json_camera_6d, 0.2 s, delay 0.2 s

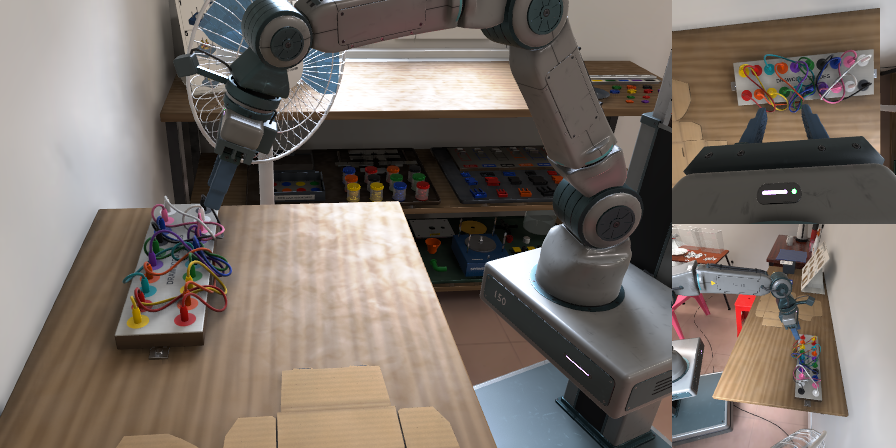R -161 -47 835, -41 81 42, -10 -50 86, 50. Camera 545, 2 -87 -50
{"arm": {"position": [-0.161, -0.047, 0.835], "rotation": [-0.909, -0.307, -0.282, -0.098, -0.500, 0.860], "gripper": 0.050}}

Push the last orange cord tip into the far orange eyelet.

{"done": true}
